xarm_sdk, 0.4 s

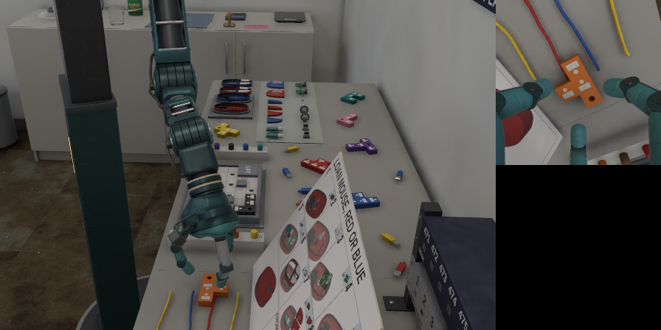R 26 -505 61, -1 0 -100, -13 99 0, 61, tips 0 -39 152, 33 19 153, -33 19 152. Base. Camera -187 -1251 687, 31 82 -47, 94 -35 0
arm.set_servo_cartesian([26.3, -504.9, 60.6, 179.8, -0.4, -172.6])
arm.set_gripper_position(350)
arm.move_thumb(0.0, -39.0, 152.3)
arm.move_index(33.5, 19.3, 152.8)
arm.move_middle(-33.4, 19.3, 152.4)
base.move(0.0, 0.0, 0.0)

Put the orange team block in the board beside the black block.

arm.set_servo_cartesian([26.8, -504.9, 36.2, 179.8, 0.0, -173.7])
arm.set_gripper_position(351)
arm.move_thumb(0.0, -39.1, 152.3)
arm.move_index(33.4, 19.5, 152.7)
arm.move_middle(-33.3, 19.5, 152.3)
